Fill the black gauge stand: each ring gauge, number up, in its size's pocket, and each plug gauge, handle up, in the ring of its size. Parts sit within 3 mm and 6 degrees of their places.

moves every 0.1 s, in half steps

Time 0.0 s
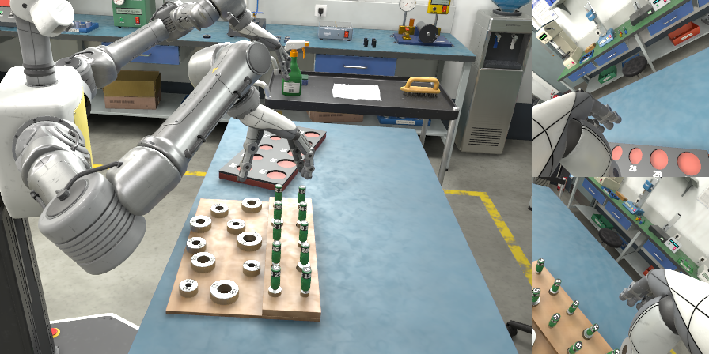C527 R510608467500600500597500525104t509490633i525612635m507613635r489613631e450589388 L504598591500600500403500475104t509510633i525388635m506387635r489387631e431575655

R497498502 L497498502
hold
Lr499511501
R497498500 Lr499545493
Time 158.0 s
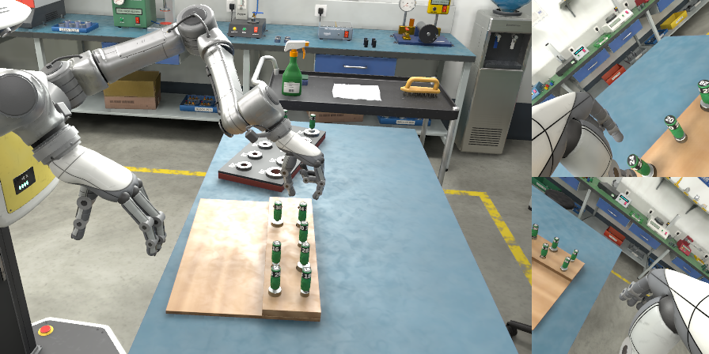C527 R451608409500600500599500485104t509490633i525612635m507613635r489613631e365589360 L530645512505600498404505526025t514478634i516421635m507453580r489457571e459569594

hold
L499500506
hold
hold
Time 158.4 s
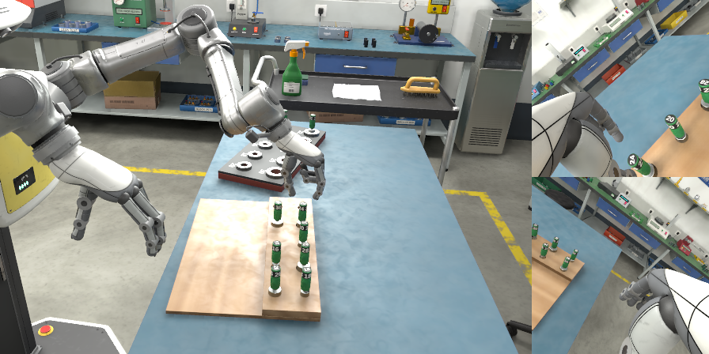C527 R451608409500600500599500485104t509490633i525612635m507613635r489613631e365589360 L530645512505600498404505526025t514478634i516421635m507453580r489457571e459569595

hold
L498510501t501497500i500501500
L498524501t501495500i500504500
L498534501t501495500
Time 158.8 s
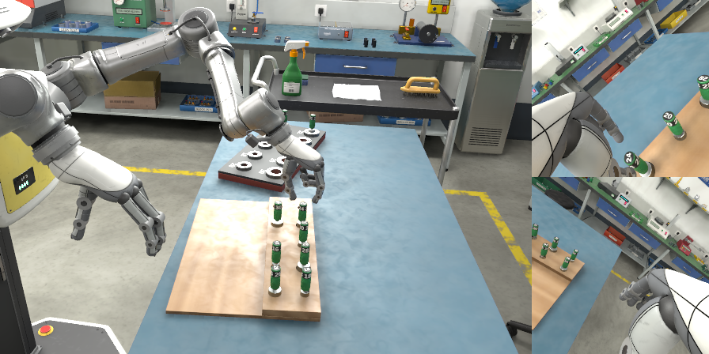C527 R451608409500600500599500485104t509490633i525612635m507613635r489613631e365589360 L530648512505600499404505526020t514474634i516423635m507453580r489457571e459571595

L498536504t501496500i500504500
L498532504t501496500i500504500e510518493
L497526502t501496500i500504500
L498520501t501496500i500504500
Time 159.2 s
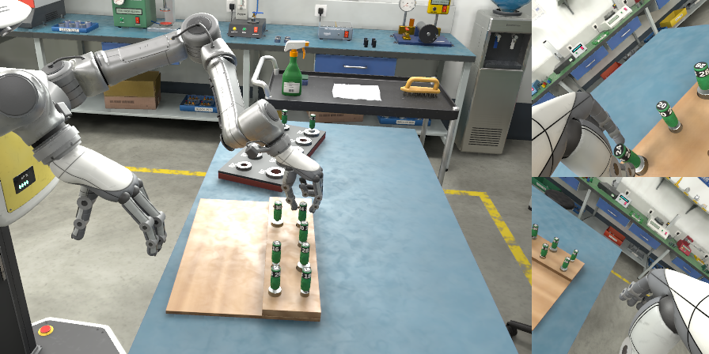C527 R451608409500600500599500485104t509490633i525612635m507613635r489613631e365588360 L530655512505600499404505526013t515470634i517428635m507453580r489457571e461574594

L498516501t501496500i500504500
Lt501496500i500504500
L497500502t501496500i500504500
Lt501496500i500504500
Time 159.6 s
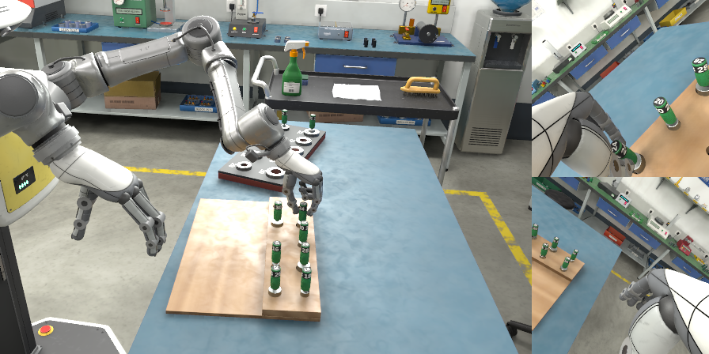C527 R451608409500600500599500485104t509490633i525612635m507613635r489613631e365588360 L530656512505600498404505526006t516465634i517432635m507453580r489457571e461576594

Lt500496500i500504500
Lt500498499i500503499
L500500503t501490497i502510497m500500498r500500498
Lt502483494i503516494m500500496r500500497
Lt502481493i503518493r500500497
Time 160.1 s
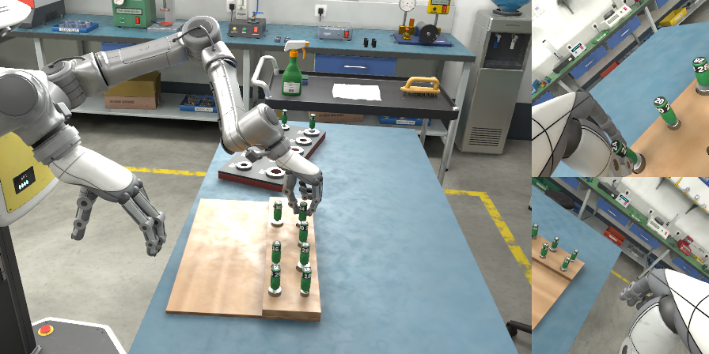C527 R451608409500600500599500485104t509490633i525612635m507613635r489613631e365588360 L530656512505600498404505526004t516463634i517434635m507452578r489457569e461576594

Lt502481493m500500497r500500497
L498496501t502481494m500500497r500500497
L498482501t501482494i503518494m500500497r500500497
L498468504500498500500t501481494m500500497r500499497
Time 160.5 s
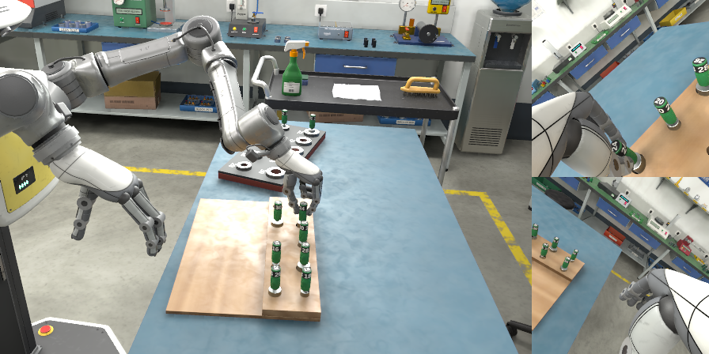C527 R451608409500600500599500485104t509490633i525612635m507613635r489613631e365588360 L530656512505600498404505526003t516463634i517435635m507452574r489457566e461575594

L498458514t501481493m500500497r500499497
L499456528500496500500t501481493m500500497r500499497
L501462562500490500500t501482493i503518493m500500497
L503470590500486500500t501482493m500500497r500499498e473480550
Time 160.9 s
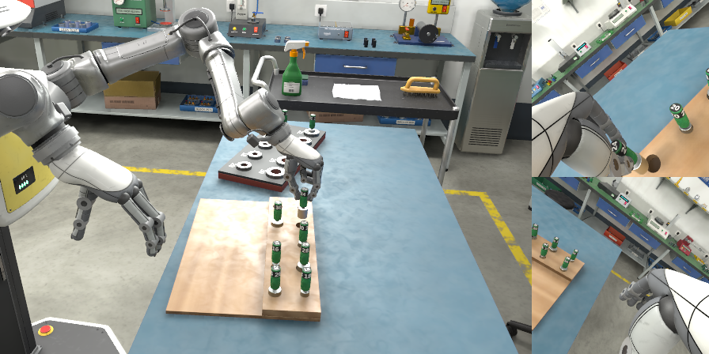C527 R451608409500600500599500485104t509490633i525612635m507613635r489613631e365588360 L530648518505600499403505523003t516463634i517435635m507452570r489455562e458571599

L506478611500482500500t501482493m500499498e469484558
L505484614500480500500t501481493r500498499e469490558
L505488614500480500500t501481493e469496558
L505490614501480502500t501481493e468498557
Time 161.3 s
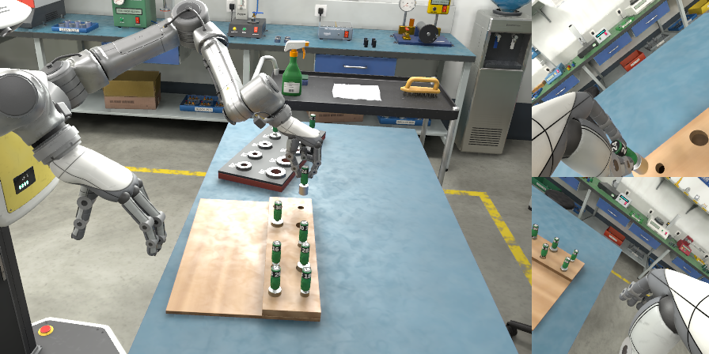C527 R451608409500600500599500485104t509490633i525612635m507613635r489613631e365589360 L532644541506600499401506509004t516463634i517435635m507451568r489453560e451568613

L505492616501480502500t501481493e468504554
L505494616500480500500t501481493e466502551
L504496615502480499500t501481493e466504548
L505494614502480499500t501481493e467502542
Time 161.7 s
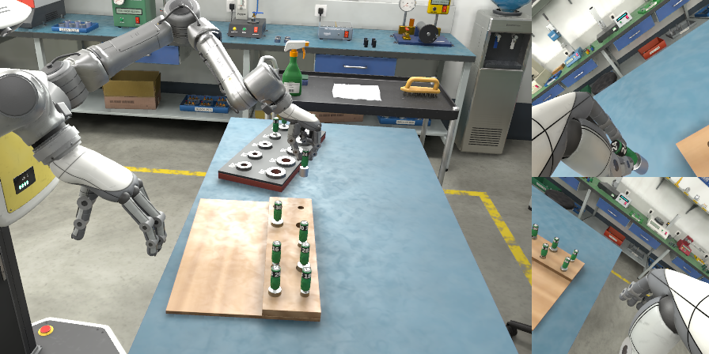C527 R451608409500600500599500485104t509490633i525612635m507613635r489613631e365589360 L534643565505600500400505495004t516463634i517435635m507451568r489453560e443568625

L505494614500480500500t501481493e469504538
L507496612500480500500t501481493e469506536
L505496614500480500500t501481493e472508533
L505498614501480502500t501481493e474508529
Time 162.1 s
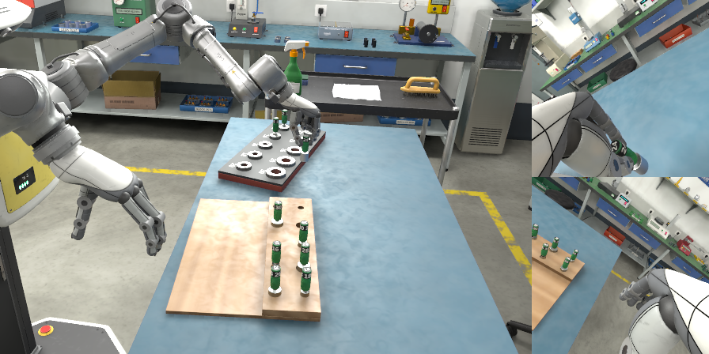C527 R451608409500600500599500485104t509490633i525612635m507613635r489613631e365589360 L535643589505600500402505481004t516463634i517435635m507451568r489453560e436569633

L505496614502480499500t501481493e476506525
L505498614502480499500t501481493
L505496614502480499500t501482493
L504498612500480500500t501482493
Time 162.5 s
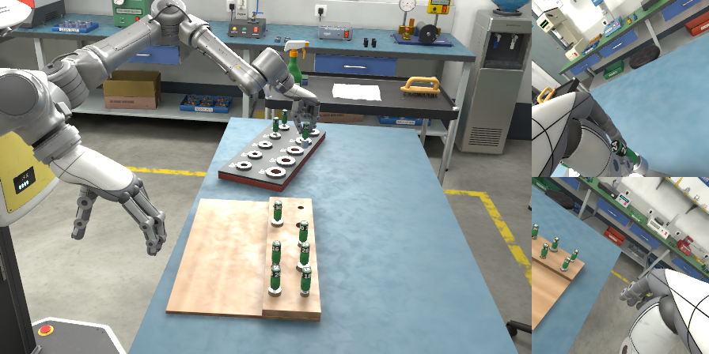C527 R451608410500600500599500485104t509490633i525612635m507613635r489613631e365589360 L537643613505600501406505467004t516463634i517435635m507451568r489453560e430571639

L504500609500482500500t501482493
L504502605502484499500t501481494e496508508
L504506582502488499500t501481494e500506503
L500510557502492499500t501481494e503506500
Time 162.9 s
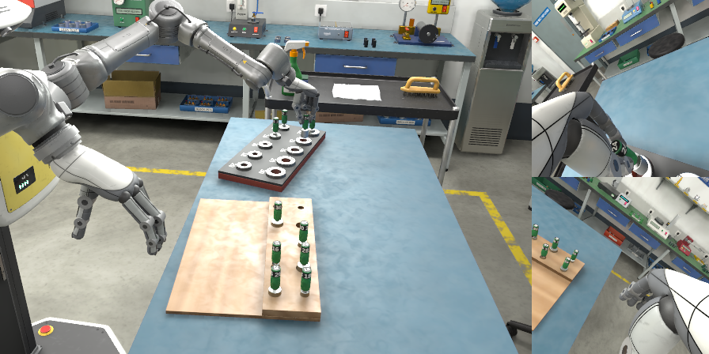C527 R451608410500600500599500485104t509490633i525612635m507613635r489613631e365589360 L539644634505600502410505456004t516463634i517435635m507451568r489453560e428573642

L498508527t501481493e506504498
Lt501481493e506504498
L499496498t501481493
Lt501481493
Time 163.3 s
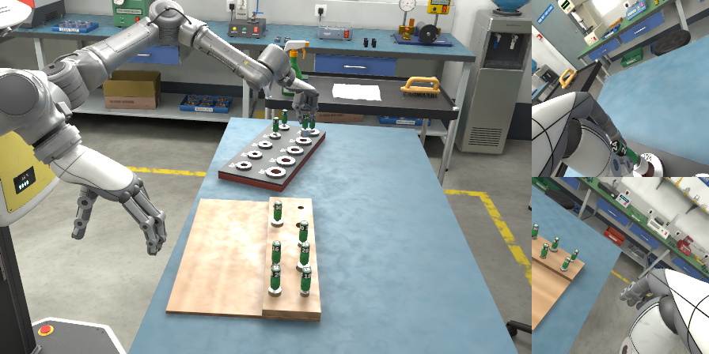C527 R451608410500600500599500485104t509490633i525612635m507613635r489613631e365589360 L539646637505600502411505455004t516463634i517435635m507451568r489453560e428573642

Lt501481493
L498502497t501481493
L495506494t501481493
L494508495t501481493
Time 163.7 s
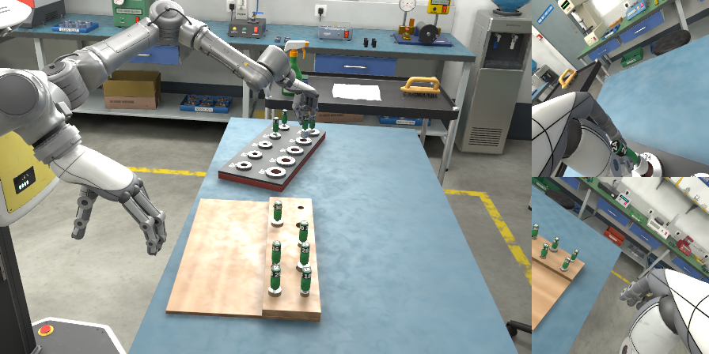C527 R451608410500600500599500485104t509490633i525612635m507613635r489613631e365589360 L539647637505600502411505455004t516463634i517435635m507451568r489453560e428574642

L495506496t501481493
L496508498t501481493
L497508500t501481493
L497510500t501481493
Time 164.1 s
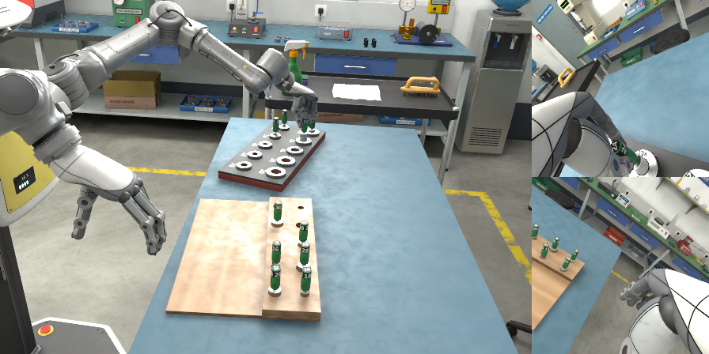C527 R451608410500600500599500485104t509490633i525612635m507613635r489613631e365589360 L538649636505600502411505455004t516463634i517435635m507451568r489453560e428575642

L497510500t501481493
L497510500t501482493
L498510501t501482493
L500510500t501482494
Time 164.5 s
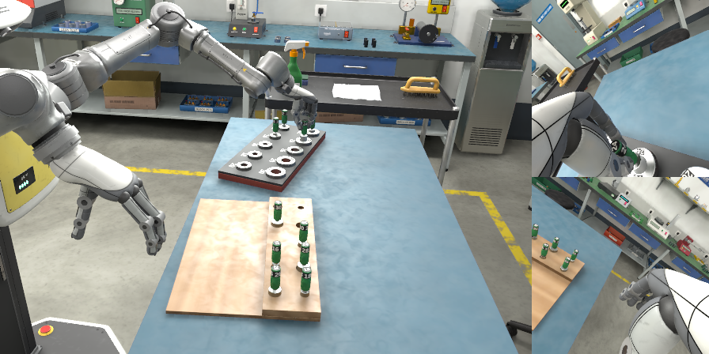C527 R451608410500600500599500485104t509490633i525612635m507613635r489613631e365589360 L538651636505600502411506455004t516463634i517435635m507451568r489453560e428576643

L500512500t501482494
L498512501t501482494
L498512501t501481494
L498510501t501481494
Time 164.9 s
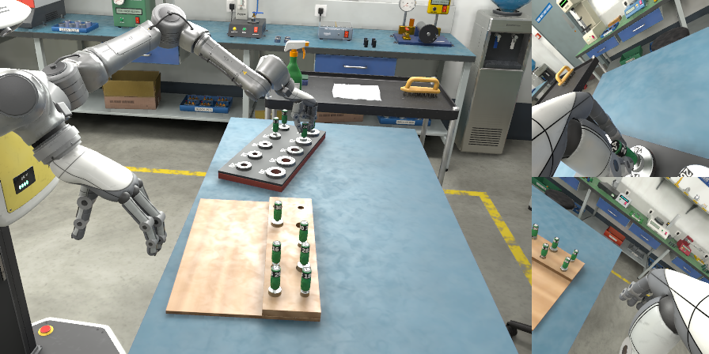C527 R451608410500600500599500485104t509490633i525612635m507613635r489613631e365589360 L538653636505600502411505455004t516463634i517435635m507451568r489453560e429577642

Lt501481494
Lt501482494
L500506500t501482494
Lt501482494
Lt500491497i501509497
Lt500499500i500501500
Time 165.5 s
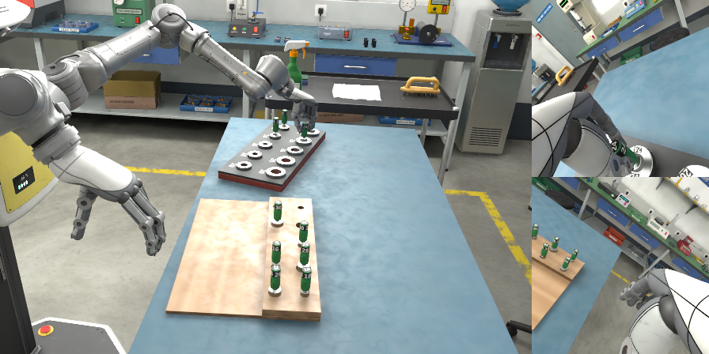C527 R451608409500600500599500485104t509490633i525612635m507613635r489613631e365589360 L538653636505600502411506455004t516464634i517435635m507451568r489453560e429577642

L498504501t500501500i500499500
hold
L497490500t500500499i500499500
L497474500t500500499i500499500
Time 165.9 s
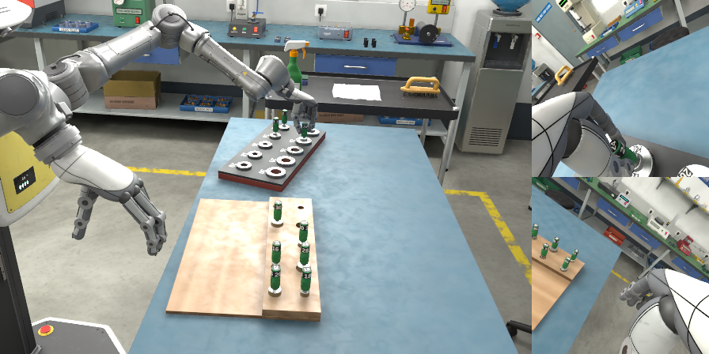C527 R451608410500600500599500485104t509490633i525612635m507613635r489613631e365589360 L538653636505600502411505455007t516466634i517433635m507451568r489453560e429577642

L497460500t499504500i499495500m500500501
L497456500t498510500i499491500m500499504r500502505
L496458485t498512500i500489500m499502507r500503507
L494460462t499508500m499504506r500503507e504478489
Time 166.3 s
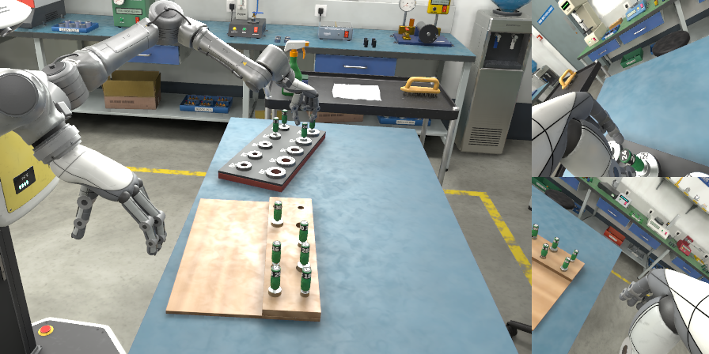C527 R451608410500600500599500485104t509490633i525612635m507613635r489613631e365589360 L538645635505600502411506455022t514476634i516423635m507452574r489456566e427574643

L490468433500498500500m499502507r500501506
L485476404m500500505
L482484389
L482490386m500499502r500500501e529484468
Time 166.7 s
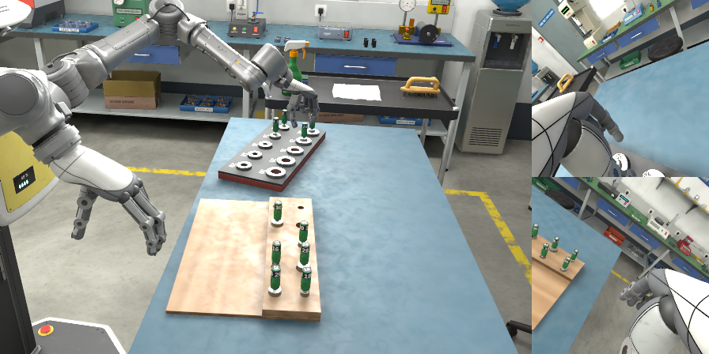C527 R451608410500600500599500485104t509490633i525612635m507613635r489613631e365589360 L536641618505600503411506454025t514478634i517421635m507454579r489456571e429570640

L482494386e534482462
L482496386e537486460
L482496386498498501500e541488454
L482498386e544488449
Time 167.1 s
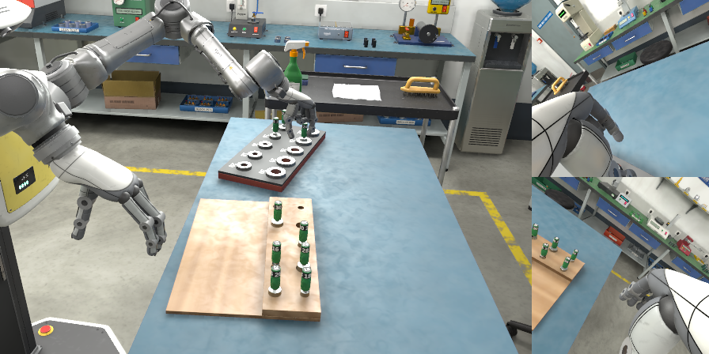C527 R451608409500600500599500485104t509490633i525612635m507613635r489613631e365589360 L532640591505600502412506453025t514478634i517420635m507453580r489456571e436567632

L482498386e545488444
L482498386e546490441
L482498386e545488434
L480500387e546488428
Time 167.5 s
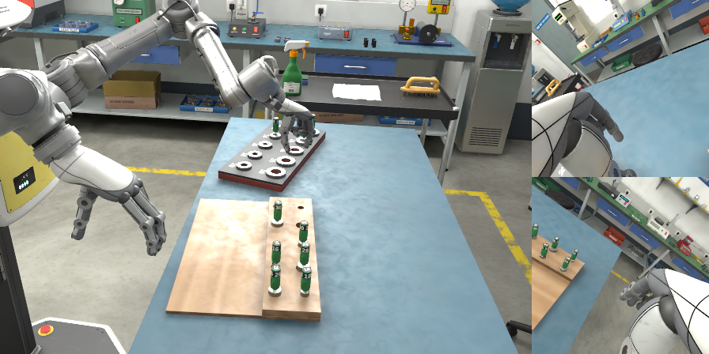C527 R451608409500600500599500485104t509490633i525612635m507613635r489613631e365589360 L528640567505600502412505453025t514478634i517420635m507453580r489456571e444564621

L482498386500498500500
L482498386
L482498386e539496416
L482500389e536494411
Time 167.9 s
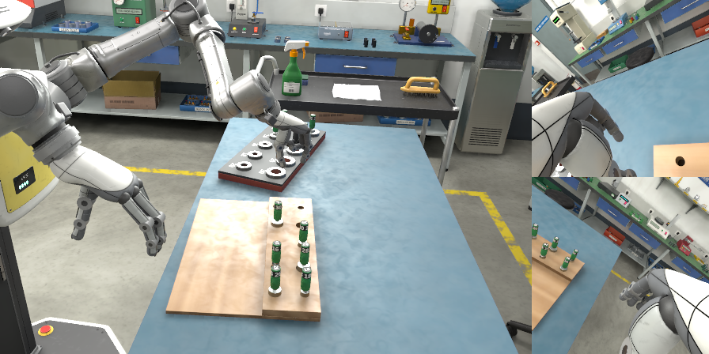C527 R451608409500600500599500485104t509490633i525612635m507613635r489613631e365589360 L525640546505600503412506452025t514478634i517420635m507453580r489456571e452562605

L482498389e533496408
L482500389e529500406
L482500389500498500500
L482500389
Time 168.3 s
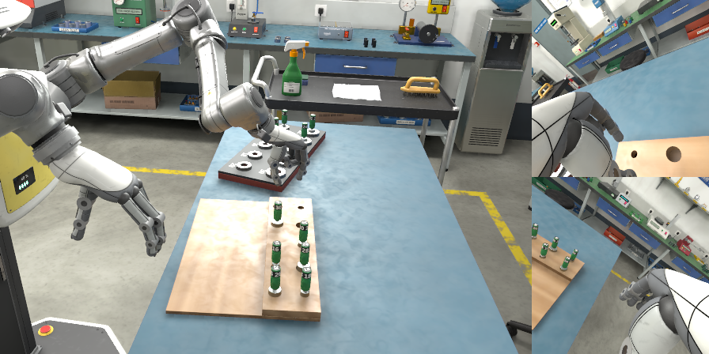C527 R451608409500600500599500485104t509490633i525612635m507613635r489613631e365589360 L521640519505600503413506451025t514478634i517420635m507453580r489456571e458562585

L483500388
L482502389e512512396
L482504389e505512394
L482502389e502518393
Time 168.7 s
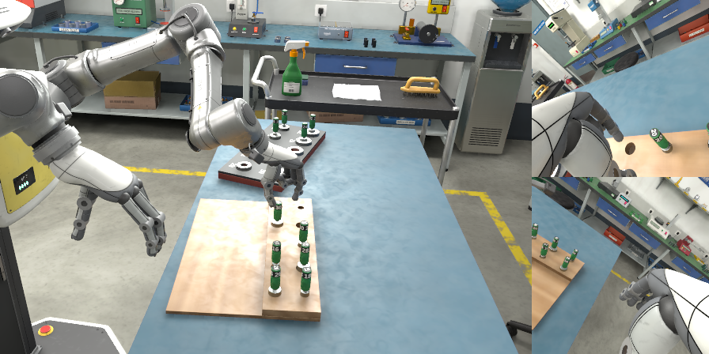C527 R451608409500600500599500485104t509490633i525612635m507613635r489613631e365589360 L518641498504600503413505451025t514478634i517420635m507453580r489456571e460563564

L482504389e498524394
L481508392497498500500e494530395
L484512409e490532407
L488514434
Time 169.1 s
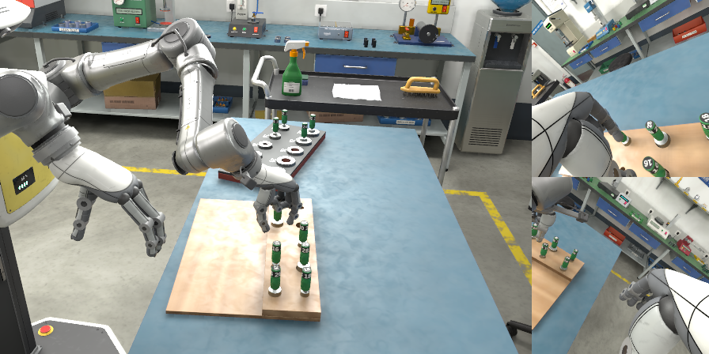C527 R451608409500600500599500485104t509490633i525612635m507613635r489613631e365589360 L514643474504600503413505450025t514478634i517420635m507453580r489456571e459568543

L491510462
L496504485
hold
hold
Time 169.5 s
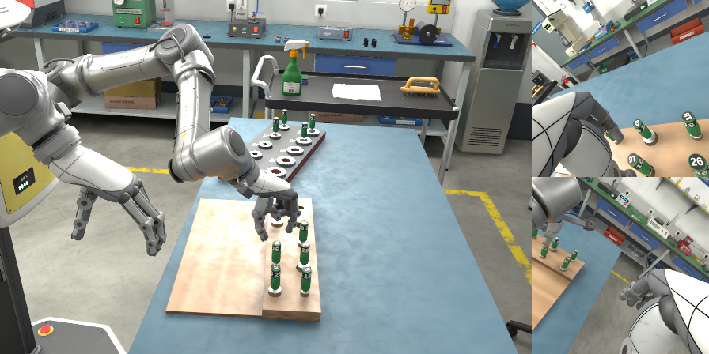C527 R451608409500600500599500485104t509490633i525612635m507613635r489613631e365589360 L513645470504600502413505450025t514478634i517420635m507453580r489456571e458571538

hold
L498512504t500497500i499502500
L498526504t501496500i500504500
L499536506i500504500
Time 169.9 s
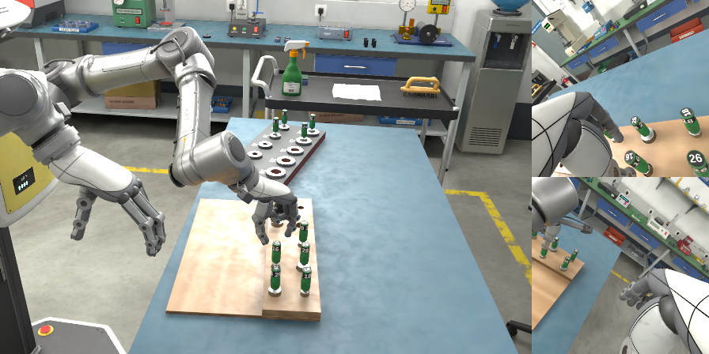C527 R451608409500600500599500485104t509490633i525612635m507613635r489613631e365589360 L513648470505600502413505450021t514475634i516423635m507453580r489456571e458572538

L500536503t501497500i500504500
L498532501t501497500i500504500
L497526502i500504500
L498520504t501497500i500504500
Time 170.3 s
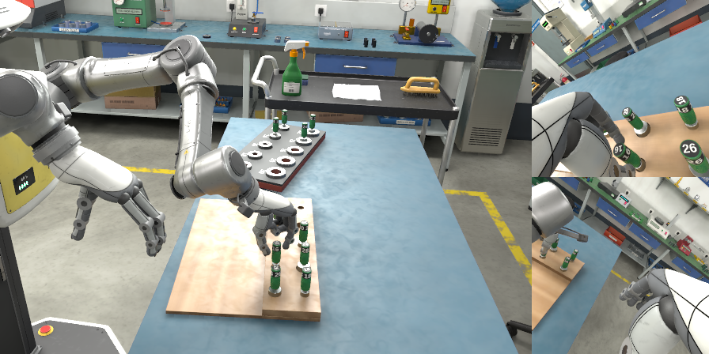C527 R451608409500600500599500485104t509490633i525612635m507613635r489613631e365589360 L513655471504600502413505450015t515472634i517427635m507453580r489456571e460577538

L498514504i499504500
Lt501497500i500504500
Li500504500
L498498501t500497500i500505500
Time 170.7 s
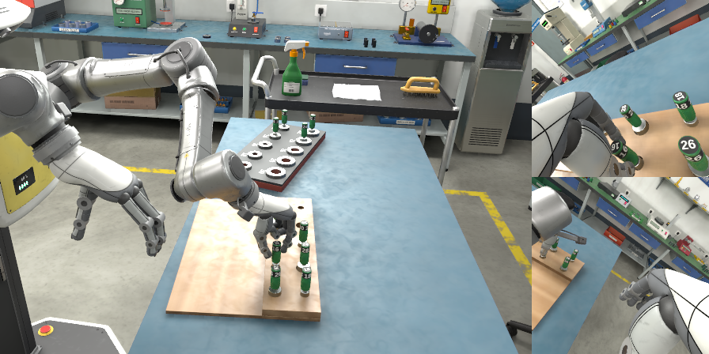C527 R451608409500600500599500485104t509490633i525612635m507613635r489613631e365589360 L513657471504600502413505450010t515469634i517432635m507453580r489456571e460578538

Li500505500
Lt500497500i500505500
Lt501497501i501505500
Lt500501500i500502499
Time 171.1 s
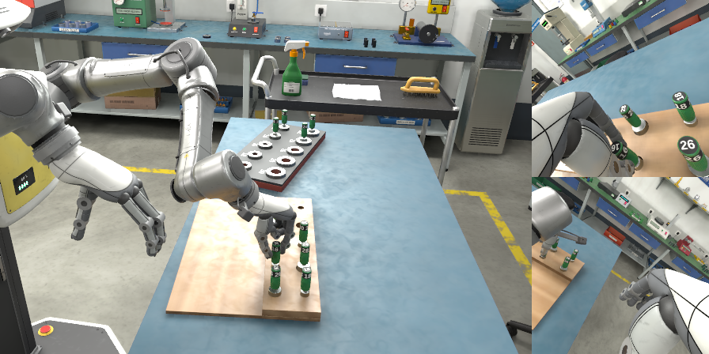C527 R451608409500600500599500485104t509490633i525612635m507613635r489613631e365589360 L513657471505600502413505450006t516467635i517436636m507453580r489456571e460578538

Lt500493498i501508497m500500498r500500499
Lt501485495i502515494m500500496r500500497
Lt502480493i503517493
Lt502481494m500500497r500500497
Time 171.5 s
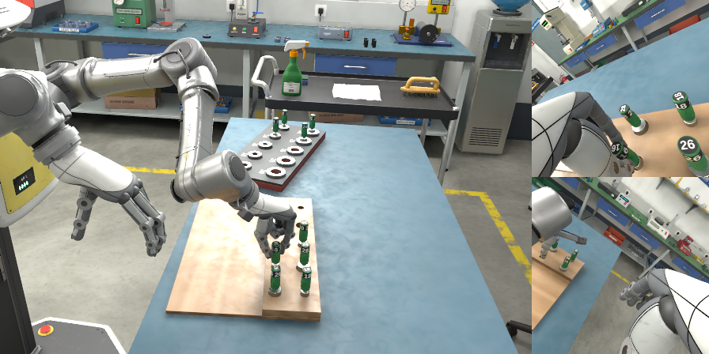C527 R451608409500600500599500485104t509490633i525612635m507613635r489613631e365589360 L514657471504600502413505450005t516466634i517438635m507453577r489456569e460578538

Lt502481494i503517494m500500497r500500497
Lt502481494m500500497r500500497
Lt502481494m500500497r500500497
L498494504t502481494i503518493m500500497r500499497
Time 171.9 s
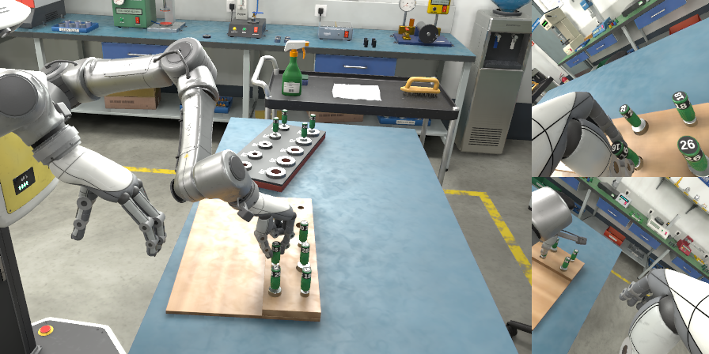C527 R451608409500600500599500485104t509490633i525612635m507613635r489613631e365589360 L513657471504600502413505450004t516466634i517438635m507452574r489456565e460578538

L498482504t502481494m500500497r500499497e495488494
L498466504t502481494m500500497r500499497e494480495
L498450504t502481494m500500497r500499498
L497438510t502481494m500500497
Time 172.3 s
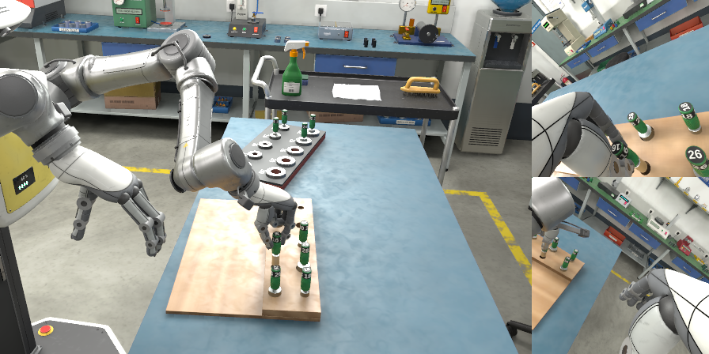C527 R451608409500600500599500485104t509490633i525612635m507613635r489613631e365589360 L514649471505600502413505450005t516466634i517438635m507452569r489455561e459574538

L496426535t502481494m500499498r500498499
L494420562t502481494
L494430589t502481494e497444580
L494446605t502481494e495450594
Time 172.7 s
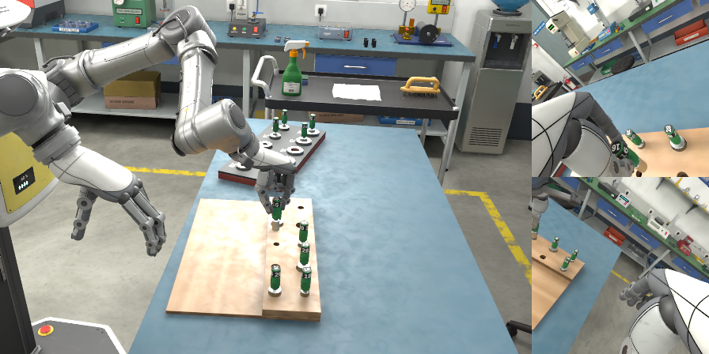C527 R451608409500600500599500485104t509490633i525612635m507613635r489613631e365589360 L513635485505600502413505451005t516466634i517438635m507451568r489453560e458563551

L492464616501502502500t502481494e495464604
L492476619t502481494e493474608
L493486620t502481494e489482606
L493492620t502481494e486488605
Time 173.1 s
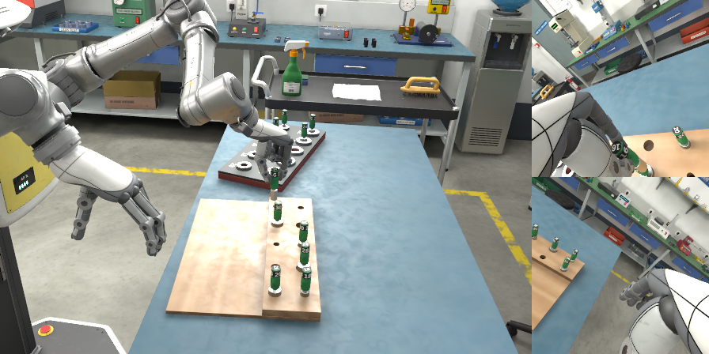C527 R451608409500600500599500485104t509490633i525612635m507613635r489613631e365589360 L512631509505600502413505452005t516466634i517438635m507451568r489453560e457556574

L491496622t502481494e481494604
L492498623t502481494e476498605
L491498622t502481494e471502602
L493498620t502481494e467504600
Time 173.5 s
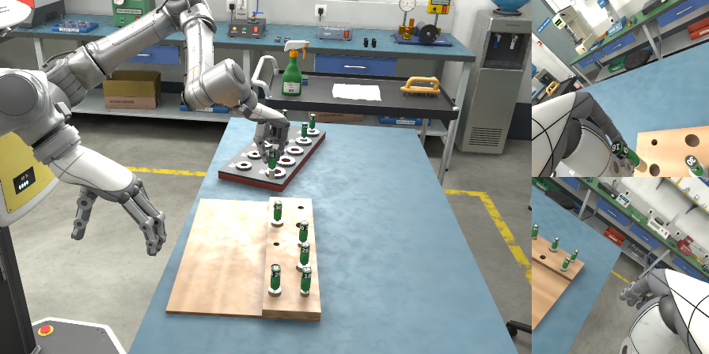C527 R451608409500600500599500485104t509490633i525612635m507613635r489613631e365589360 L511630534505600502413505452005t516466634i517438635m507451568r489453560e451555597

L493500620t502481494e460508600
L492500619t502481494e456512595
L492500619t502481494e451516592
L492500619502502499500t502481494e447520590
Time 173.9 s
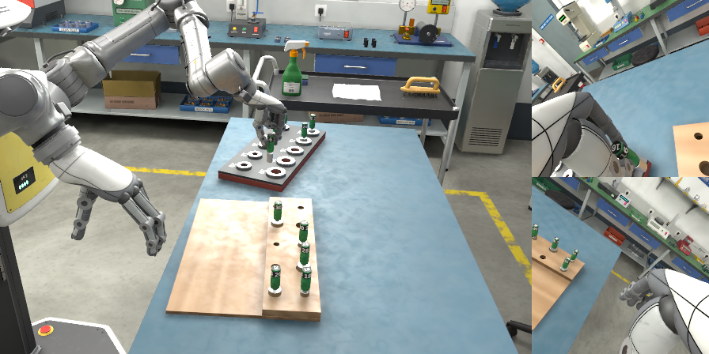C527 R451608409500600500599500485104t509490633i525612635m507613635r489613631e365589360 L510631555504600502413505452005t516466634i517438635m507451568r489453560e442557618

L492502619t502481494i503517493e442520586
L493504620t502481494e440522580
L493506620t502481494e437522572
L492508619t502481493
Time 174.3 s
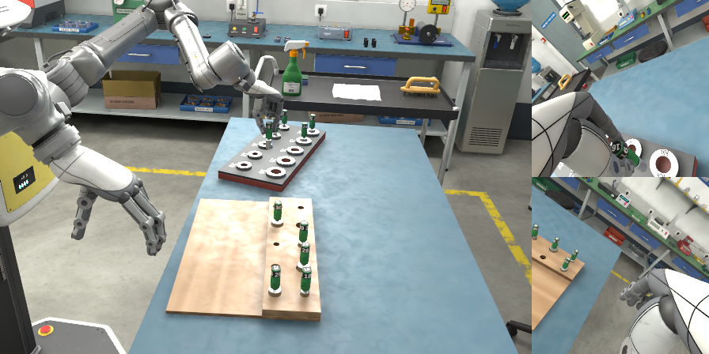C527 R451608409500600500599500485104t509490633i525612635m507613635r489613631e365589360 L509632580505600503412505452005t516466634i517438635m507451568r489453560e429561635

L492508616t502481493
L492512619t502481493
L492514619500500500500t502481494
L492520616t502481494
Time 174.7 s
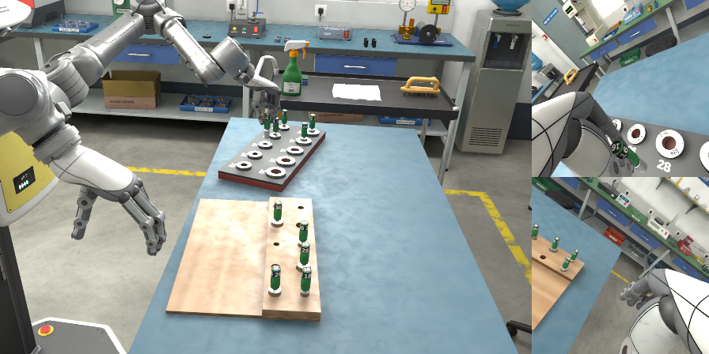C527 R451608410500600500599500485104t509490633i525612635m507613635r489613631e365589360 L508635608505600502412505453005t516466634i517438635m507451568r489453560e414568648

L492528609t502481494
L493538600t502481494
L494542572t502481494
L496540541t502481494
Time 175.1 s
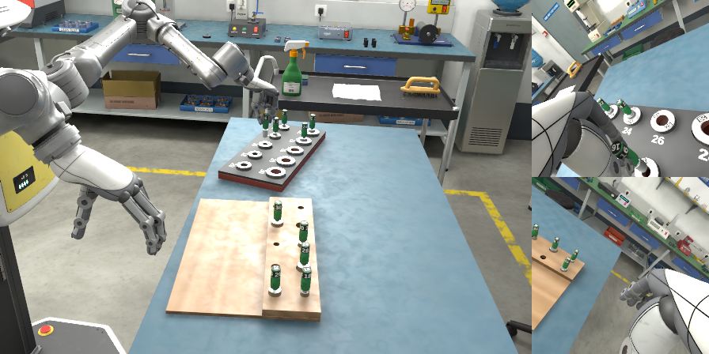C527 R451608410500600500599500485104t509490633i525612635m507613635r489613631e365589360 L507643626504600502412505453005t516466634i517438635m507451568r489453560e405573655

L496524515t502481493e502500499
Lt502481493
L499496498t502481493
Lt502481494
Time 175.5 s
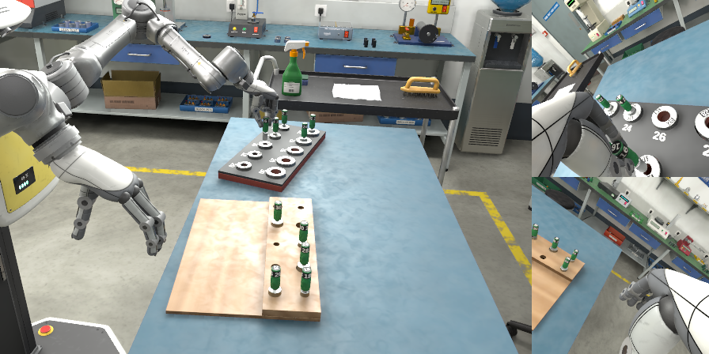C527 R451608410500600500599500485104t509490633i525612635m507613635r489613631e365589360 L507646627505600502412505453005t516465633i517438635m507451568r489453560e404573655

Lt502481494
Lt502481494
Lt502481494
L498496497t502481494
Lt502481494
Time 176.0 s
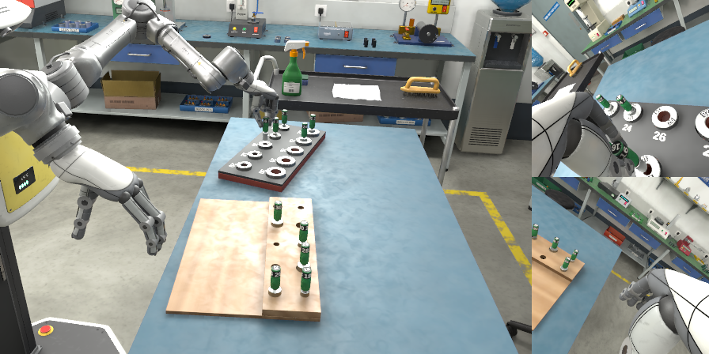C527 R451608410500600500599500485104t509490633i525612635m507613635r489613631e365589360 L507645627505600502412505453005t516466634i517438635m507451568r489453560e405573655

Lt502481493
Lt502481493
Lt502481493
L498500501t502481494
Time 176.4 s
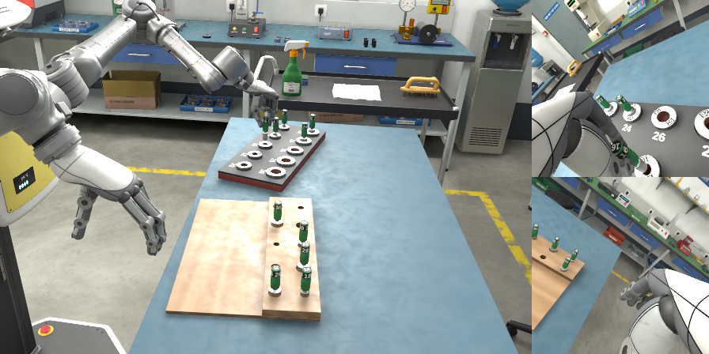C527 R451608410500600500599500485104t509490633i525612635m507613635r489613631e365589360 L507645626505600502412505453005t516465633i517438635m507451568r489453560e405573655

L498504501t502481494
L498508501t502481494
L498508501497502500500t502481494
L498508501t502481494
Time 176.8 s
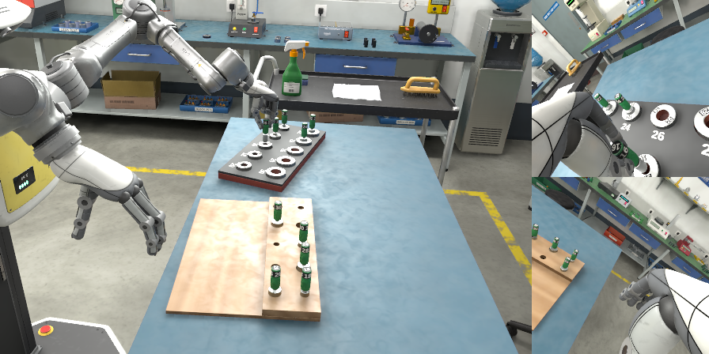C527 R451608410500600500599500485104t509490633i525612635m507613635r489613631e365589360 L507647627505600502412505453005t516466634i517438635m507451568r489453560e405574655

L498508501t502481493
L498510501t502481493
L499510498t502481493
L499510498t502481494
